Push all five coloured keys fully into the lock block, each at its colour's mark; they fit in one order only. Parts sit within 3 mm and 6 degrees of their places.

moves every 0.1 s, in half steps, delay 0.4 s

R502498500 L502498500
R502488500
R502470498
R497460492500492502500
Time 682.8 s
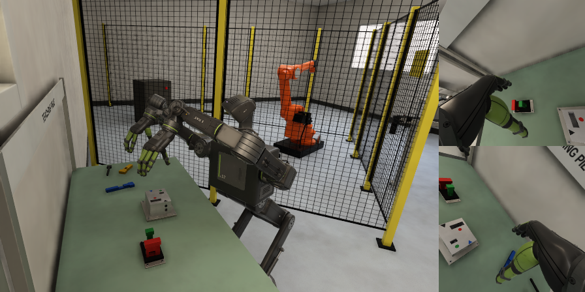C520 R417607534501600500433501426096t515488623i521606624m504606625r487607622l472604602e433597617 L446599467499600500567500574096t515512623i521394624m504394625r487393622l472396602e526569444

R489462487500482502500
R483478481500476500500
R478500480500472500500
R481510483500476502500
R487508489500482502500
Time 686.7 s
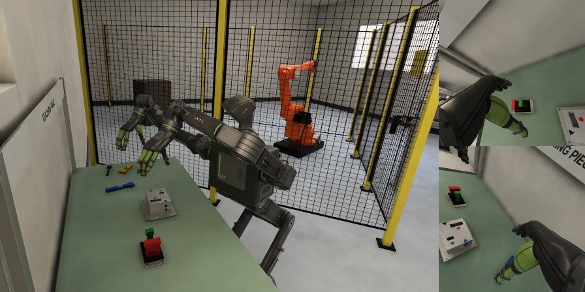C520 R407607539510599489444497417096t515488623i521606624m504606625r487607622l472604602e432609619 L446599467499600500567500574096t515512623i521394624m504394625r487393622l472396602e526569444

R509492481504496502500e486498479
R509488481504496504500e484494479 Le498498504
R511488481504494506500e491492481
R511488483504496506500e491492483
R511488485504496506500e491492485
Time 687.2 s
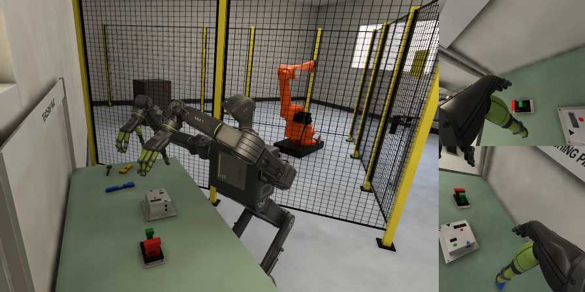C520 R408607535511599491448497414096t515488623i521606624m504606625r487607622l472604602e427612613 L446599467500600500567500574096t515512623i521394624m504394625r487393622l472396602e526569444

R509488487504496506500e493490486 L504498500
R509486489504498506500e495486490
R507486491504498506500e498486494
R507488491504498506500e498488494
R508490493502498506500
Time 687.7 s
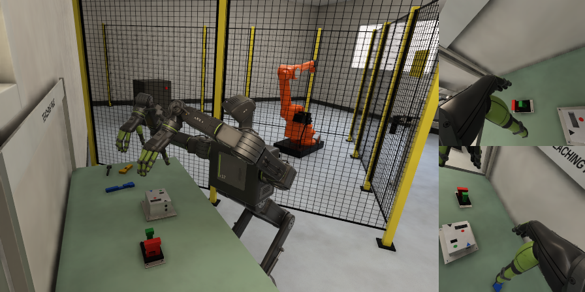C520 R410605531506600495452499412096t515488623i521606624m504606625r487607622l472604602e423610608 L446599467500600500567500574096t515512623i521394624m504394625r487393622l472396602e526569444

R508490495502500504500
R506492498502500504500
R504492498
hold
hold
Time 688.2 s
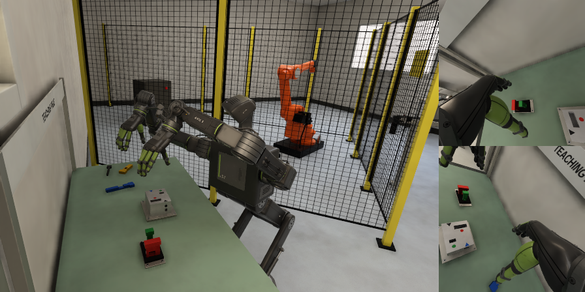C520 R411602529501600499454500411096t515488623i521606624m504606625r487607622l472604602e422606605 L446599467500600500567500574096t515512623i521394624m504394625r487393622l472396602e526569444

hold
Lm500502500
Li498500500m500519499r500511501l500502501
Li496500500m500544485r500542494l502524507
Li495500500m502556462r502564467l506554496
Li496500500m502543456r503553447l507562468
Lm502520467r502525452l504540454
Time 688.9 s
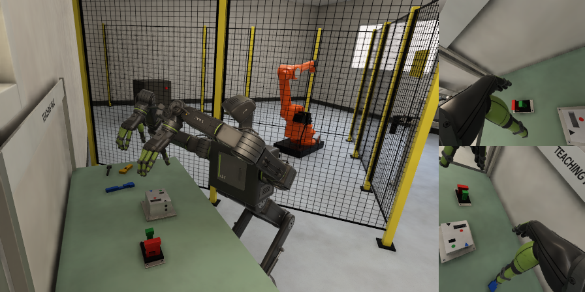C520 R411601529500600500454500411096t515488623i521606624m504606625r487607622l472604602e421606603 L446599467500600500567500574096t515512623i521394624m504395625r487393622l472396602e526569444

Ll502514464
Lm500502493r500500493
Lm500500495r500500498l501500497
Rm500498500 Ll501500498
Ri498500500m500481499r500489501l500498501 Lr500500499l501500498
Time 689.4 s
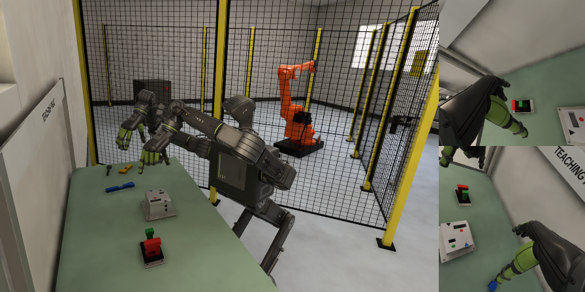C520 R411601529500600500454500411096t515488623i521606624m504606625r487607622l472604602e421606603 L446599467500600500567500574071t515512623i516395624m506456582r490460574l478461578e526569444

Ri496500500m500456485r500458494l502476507
Ri495500500m502444462r502436467l506446496 Ll500500498
Ri496500500m502457456r503447447l507438468
Rm502480467r502475452l504460454
Rl502486464 Ll500499499
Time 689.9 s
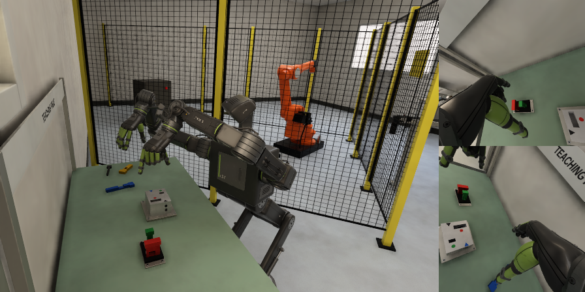C520 R411601529500600500454500411096t515488623i520606624m504595625r487601622l472603603e421606603 L446599467500600500567500574071t515512623i515395624m506457574r490460566l479462562e526569444

Rm500498493
Rm500500495r500500498l501500497
R504494500r500500499l501500498e504490506 L502494500
R504484500l501500498e502482506 L502484500e496488500
R504470500e502472502 L504472500e496476500
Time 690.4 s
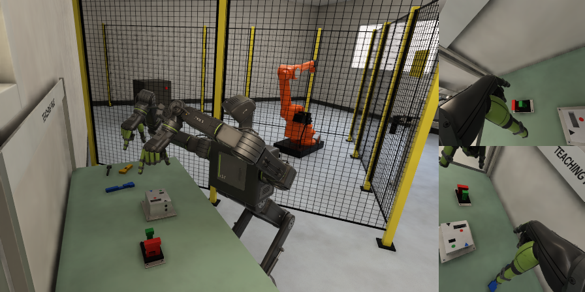C520 R411601529500600500454500411072t515488623i515605624m506543578r490540568l478538565e421606603 L446599467500600500567500574071t515512623i515395624m506457574r490460566l479461560e526569444

R502460500l500500498e500462500 L504460500e498464502
R502450500e498456496 L504450500e498456504
R504446500e498454496 L502446500e498454506
R504452500l500501499e500456498 L502452500e498458504
R504458500e500460500 L504458502e498462502
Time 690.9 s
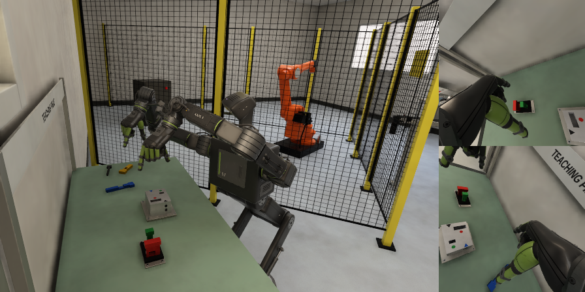C520 R411598529500600500454500411072t515488623i515605624m506544574r490540566l479538562e422602604 L446596467500600500567500574071t515512623i515395624m506457574r490460566l478461560e526566444

R504458500e500462500 L504458502e498460502
R504458500e500460502 L502458500e498460502
R504458500e502460502 L502458500e498460502
R502458502e500462502 L504460500e498460502
R502458502e500462502 L504460502e498460502
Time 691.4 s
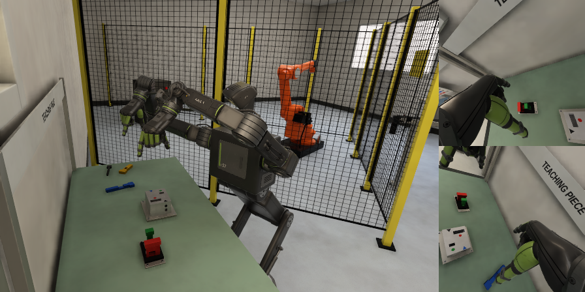C520 R411585528500600500454500411072t515488623i515605624m506544574r490540566l478539560e421590603 L446583467500600500567500574071t515512623i515395624m506457574r490460566l478461560e526554445

R504460500e502460502 L504458502e498460500
R504458500e502458504 L504458500e498460500
R504460500e502460504 L504460500e498460500
R504468502e503464508 L504468500e498464498
R504480502e503478508 L504482500e498476498
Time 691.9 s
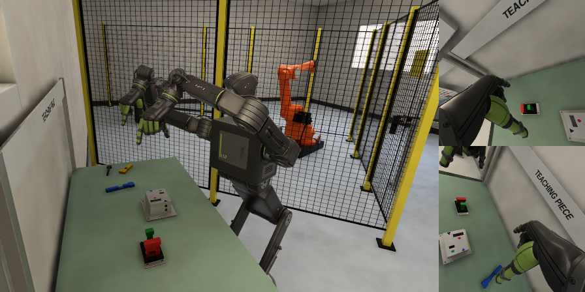C520 R411573529500600500454500411072t515488623i515605624m506544574r490540566l478539560e421579603 L446571467500600500567500574071t515512623i515395624m506457574r490460566l478461560e526543445

Re502492504
hold
hold
hold
hold
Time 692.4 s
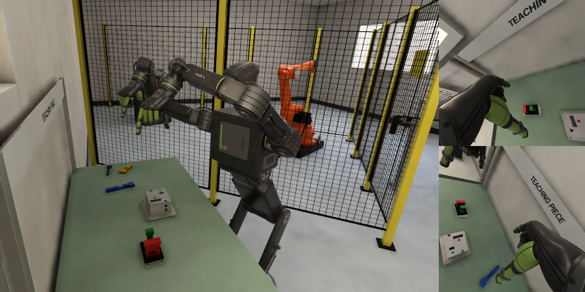C520 R411565529500600500454500411072t515488623i515605624m506544574r490540566l478539560e422569604 L446563467499600500567500574071t515512623i515395624m506457574r490460566l478461560e526533444

B498498497
B490493488
B479487474
B468480460
B459474448
B453470441
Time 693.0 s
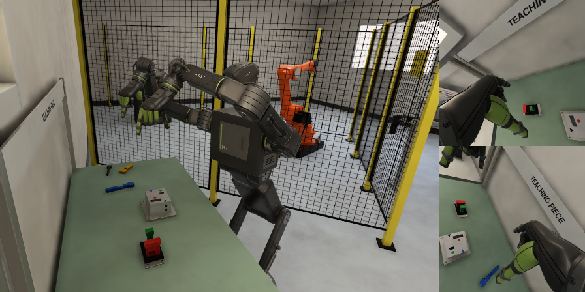C520 R411565529500600500454500411072t515488623i515605624m506544574r490540566l478539560e422569605 L446563467500600500567500574071t515512623i515395624m506457574r490460566l478461560e526533444

R502498504500500500500 B449468437
B448468435
L503498492 B452470440
R503496488 B457473446
B464478455
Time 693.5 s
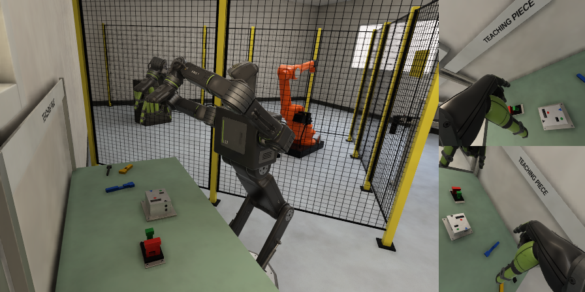C520 R417565571500600499440500420072t515488623i515605624m506544574r490540566l478539560e440570644 L441563505500600500578500562071t515512623i515395624m506457574r490460566l478461560e516533469

B474484467
B486491482
hold
hold
hold
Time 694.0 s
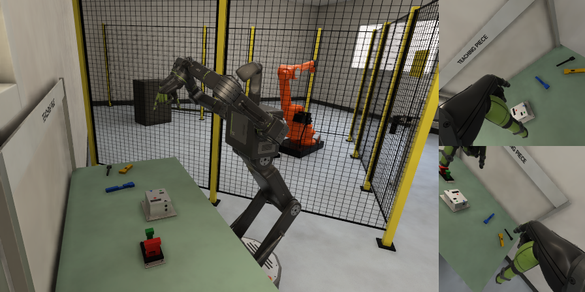C520 R433565622500600500425500434072t515488623i515605624m506544574r490540566l478539560e471569690 L443563552500600500589500545071t515512623i515395624m506457574r490460566l478461560e509533503

hold
hold
hold
hold
hold
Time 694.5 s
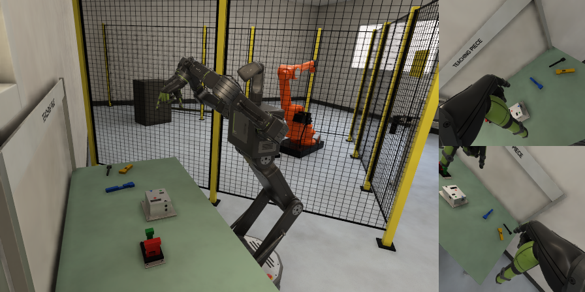C520 R437565631500600500422501437072t515488623i515605624m506544574r490540566l478539560e477569696 L444564560500600501591500541071t515512623i515395624m506457574r490460566l478461560e509533508

hold
hold
L506510479t500490502i500510502
L509522459t500489502
L509536431t500492501i500509501
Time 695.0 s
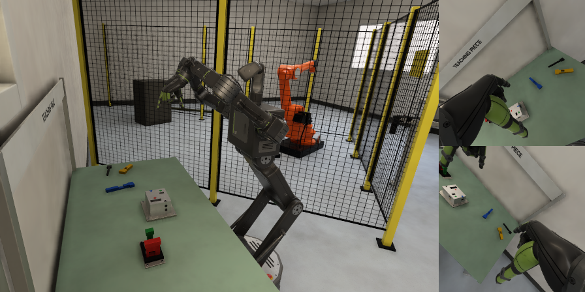C520 R438565633500600500422500437072t515488623i515605624m506544574r490540566l478539560e477569697 L445563562500600500591500541071t515512623i515395624m506457574r490460566l478461560e509533509

L507546409t500496500
L506554397t500498500i500504500
L508556395t500488501i500513501m500500498r500500498l501500498e536538421
L510558395t500500499i500499500m500500501r500499500l501500500e542540425
L510556397t500502499m500500501e547544428
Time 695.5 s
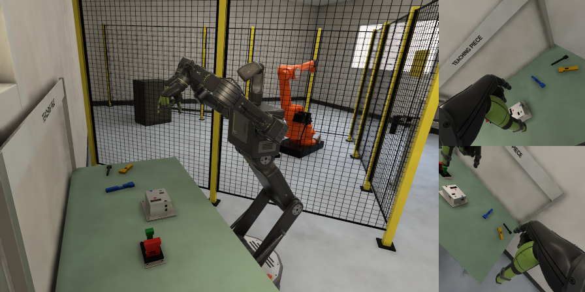C520 R437565632500600500422500437072t515488623i515605624m506544574r490540566l478539560e477569697 L445567556500600500591500541058t515503625i515404626m506457574r490460566l478461560e511537500

L508556397r500500501l500500501
L508556395
L508558393
L508556395
L508556395e549540462
